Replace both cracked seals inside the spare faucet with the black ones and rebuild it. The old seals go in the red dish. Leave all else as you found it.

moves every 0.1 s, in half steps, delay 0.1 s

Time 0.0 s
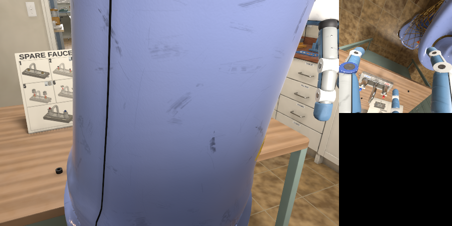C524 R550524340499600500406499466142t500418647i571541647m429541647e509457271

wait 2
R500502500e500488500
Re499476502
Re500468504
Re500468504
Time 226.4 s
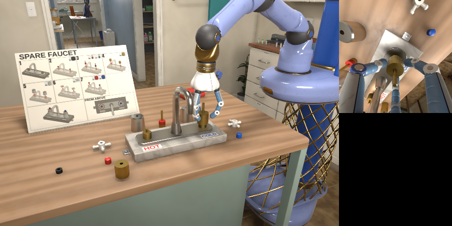C524 R531584449500600500556500417045t500470647i526516647m474516647e583495506

R499498502500390500500
R499500502500390500500
R500500500500388500500
R502500501500388500500
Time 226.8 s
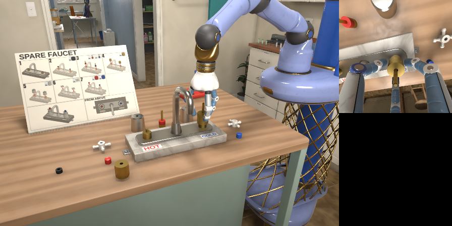C524 R531584449500600500599500485045t500470647i526516647m474516647e580496510

R500500500500396500500
R500500500500436500500
R500500500500476500500
hold
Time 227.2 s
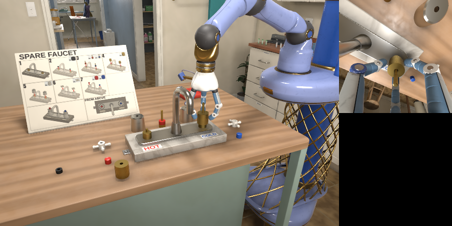C524 R531584449500600500590500544045t500470647i526516647m474516647e579498511

hold
R500498500500504500500t500503500i498498500m503498500
R500498500502506501500t500505500i496497500m505497500
R501500503t500505500m505497500
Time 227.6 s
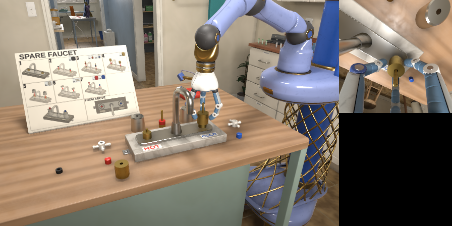C524 R531583449500600500590500543042t500471647i526515647m475515647e579498511

R501500503500504500500t500505500i496498500m505497500
R499500502500506500500t500505500i495498500m505497500
R500500500500512500500t500500499i495497500m501499499
R500500500500548500500t500503498i496498498m506496497
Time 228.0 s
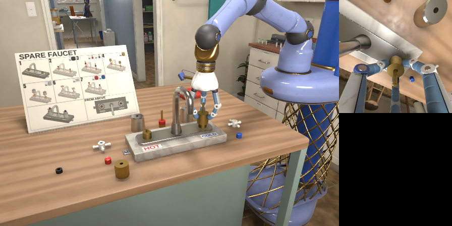C524 R531584449500600500592500539034t500476647i522513647m478513648e579497511

R500500500500588500500t500508496i490495495m511492494
R500498500499608502500t500511496i487494494m514490493
R500498500499612502500t500512496i486493494m515489493
R500498500498612499500t500512496i484493493m516488492
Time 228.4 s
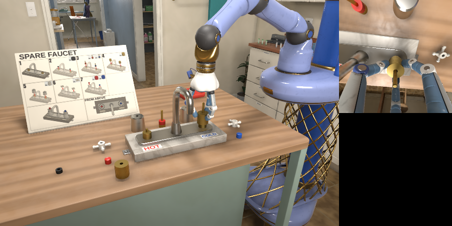C524 R531584449499600500597501477032t500476646i521511646m479513647e581496508

R500496500498612499500t500513495i484492492m517488491
R500496500500612500500
R500498500500612500500i483493492
R500496500498612499500
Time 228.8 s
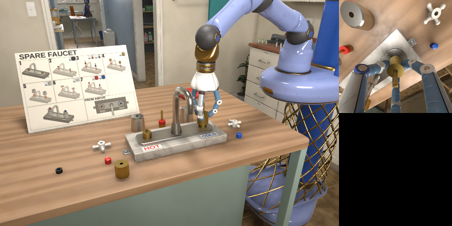C524 R531584449500600501548501412032t500477646i521511646m480513647e584495505

R500496500498612499500
R500498500500612500500m516487492
R500496500500612500500
R500496500498612499500
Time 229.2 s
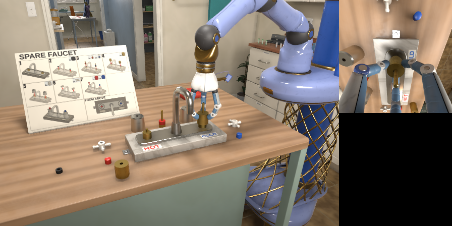C524 R531584449501600501468501405032t500477646i521511646m480513647e587494502

R500496500497612501500
R500496500500612500500
R500496500500612500500
R500496500500612500500
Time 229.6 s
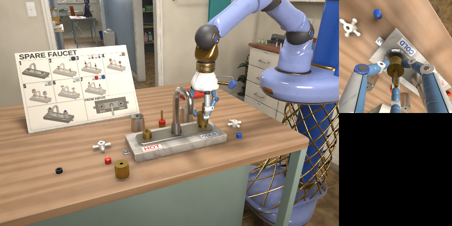C524 R531584449501600500408501460032t500476646i521512646m479512647e589494499

R500496500497612501500
R500496500499612502500
R500496500500612500500
R500496500498612499500
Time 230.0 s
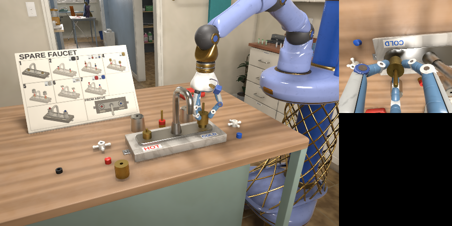C524 R531584449500600500409500541032t500476646i520512646m479512647e592494495

R502496501499604502500
R502496501499566502500
R503496499500524500500
R500496500500504500500
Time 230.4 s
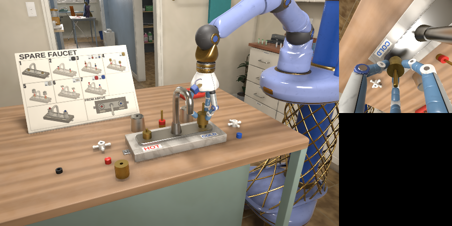C524 R531584449500600499448501585031t500477646i520512646m479512647e594494493

Rt500508497i489495495m512490494
Rt500507497i491496496m509492495
R502496501500496500500t500502499i497499499m503497499
R502496501500492500500t500499500i501500500m500501500
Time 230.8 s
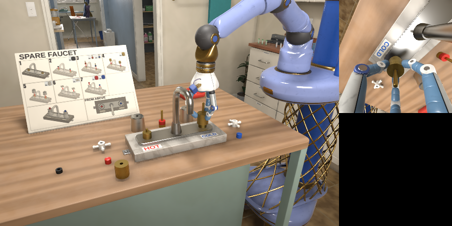C524 R531584449500600500448500585033t500476646i521512646m478513647e594494493

R502496501500490500500t500499500i501500500m499501500
R500498500500484500500t500498500i501500500m499501500
R500500500500448500500t500498500i501501500m498501500
R500500500500410500500t500495500i504502500m495502500
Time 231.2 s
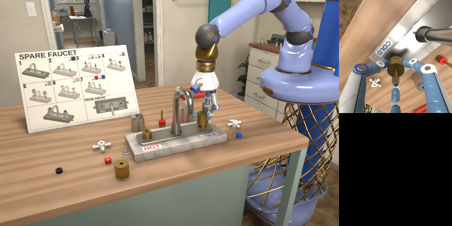C524 R531584449500600500432500573037t500474646i523513647m476514648e593494494

R500500500500392500500t500496500i505502499m496502499
R499500502500390500500i503501500
R500500500502390501500m500500499
R500498500502390501500
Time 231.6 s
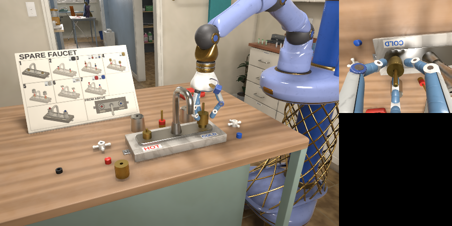C524 R531584449500600500400500501045t500470646i527515647m473516647e591494497

R500498500500388500500
R499500502500388500500
R499500502500390500500
R500500500503390499500
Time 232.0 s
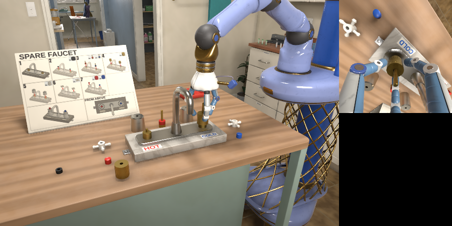C524 R531584449500600500431500427045t500470646i527515647m473515647e588494501

R500500500502388501500
R500500500500388500500
R502498501500388500500
R499500502502390501500
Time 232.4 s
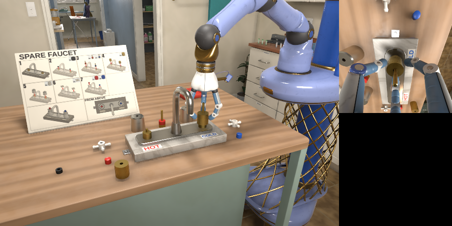C524 R531584449500600500507500400045t500470646i526515647m473515647e585494504

R500500500502390501500
R500500500502388501500
R500498500500388500500
R500498500500390500500
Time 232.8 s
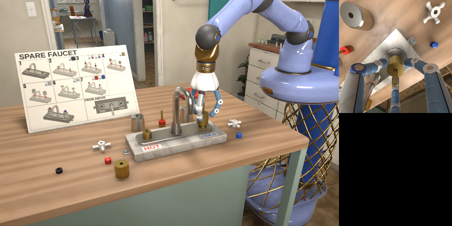C524 R531584449500600500578500438045t500470646i526515647m473515647e582495507

R499500502502390501500
R502500501502388501500
R502500501500388500500
R500500500500396500500
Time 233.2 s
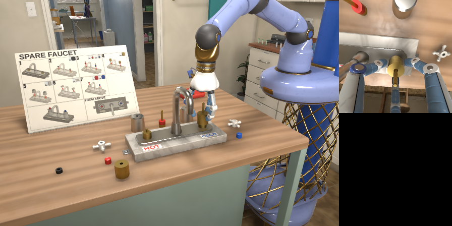C524 R531584449499600500599501516045t500470646i526515647m473515647e580497510

R499500502500436500500
R500500500500476500500
hold
hold
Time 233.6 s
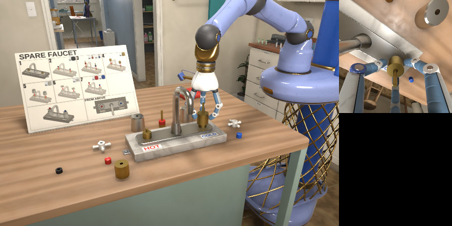C524 R531584449500600500590500544045t500470646i526515647m473515647e579497511

R500498500500504500500t500502500i497498500m502499500
Rt500505500i495497500m504498500
R500500500500504500500
R500500500500506500500t500504500i495497500m504498500
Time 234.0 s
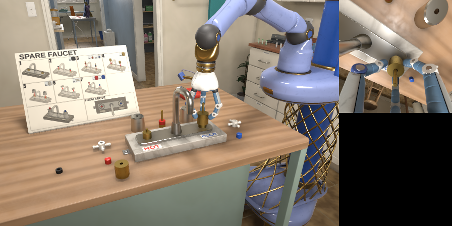C524 R531584449500600500591500542037t500474646i523513647m476514647e579497511

R500500500500506500500t500504500i495497500m504498500
R501500498500512500500t500500501i499499499m500499500
R501500498500548500500t500505498i493496496m506496497
R500500500500588500500t500510496i486493493m512492494
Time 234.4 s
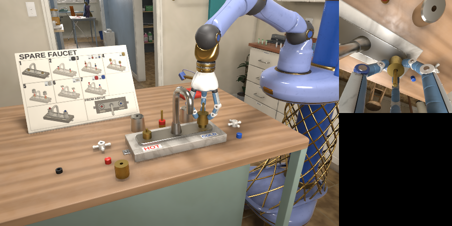C524 R531584449500600500597500525035t500475647i523511647m477514647e579497510

R500498500498608499500t500514494i481492491m516490492
R500498500498612499500t500512495
R501498498500612500500
R501498498500612500500m515490493
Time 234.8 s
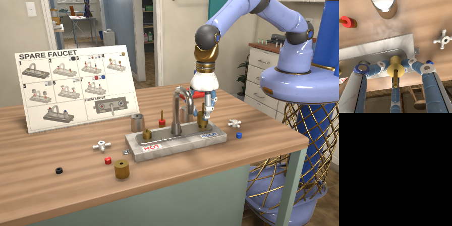C524 R531584449500600500585500447033t500476646i522511646m479513646e582496507

R501498498498612499500
R501496498498612499500t500512495i481493492
R499496497500612500500
R499496497500612500500
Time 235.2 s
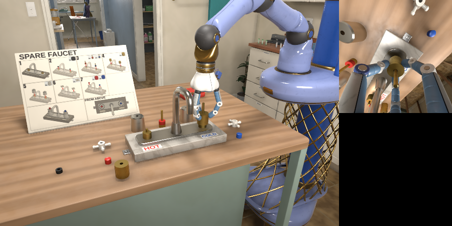C524 R531584449500600501518500402032t500476646i522511646m478512646e585495504

R499496497498612499500
R499496497497612501500
R499496497499612502500
R499496497500612500500
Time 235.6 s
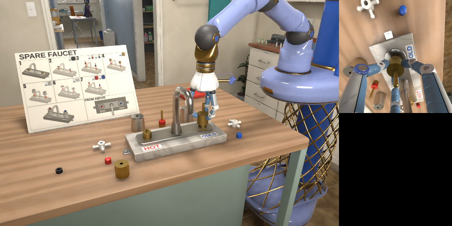C524 R531584449500600500440500420032t500476646i520511646m478511646e588494501

R498496499498612499500i484494493m516493493
R500496500499612502500
R500496500499610502500
R500496500498612499500
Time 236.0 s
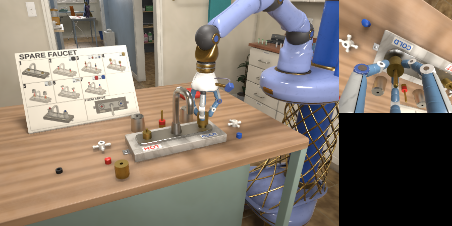C524 R531584449500600500400500490032t500476646i520512646m478512646e590494498

R500496500498612499500
R500496500500612500500
R500496500500612500500
R500496500499604502500i484492492m517492492
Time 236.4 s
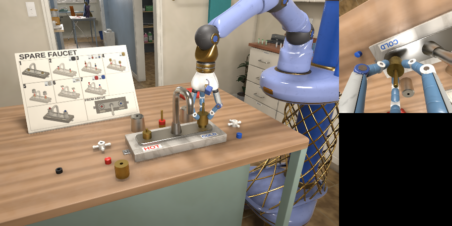C524 R531584449501600500426501567032t500476646i520512646m478513646e593494494

R500496500499566502500
hold
Rt500510496i486493494m514493494
R502496501500500500500t500508497i489495495m512494495
